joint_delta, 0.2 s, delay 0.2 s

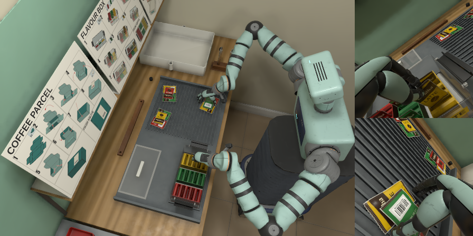R joints 101 71 -105 120 69 -71 119, 521 -221 29, -9 2 -100, 98 -19 -10, 72, tips 13 -3 105, 18 82 105, 4 82 105. L joints 58 61 -33 117 79 -84 77, 560 161 127, 3 -24 -97, -98 18 -7, 0, tips 13 -31 104, 18 -42 106, 3 -43 105. Torso joints 153. Base. Camera 655 699 1343, 1 -52 -85, -100 -7 2

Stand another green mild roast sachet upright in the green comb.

R502498502487512509482480t500511500i500487500m500488500 L500499497500498500488500t500493498i499506498m500503499 B500500500
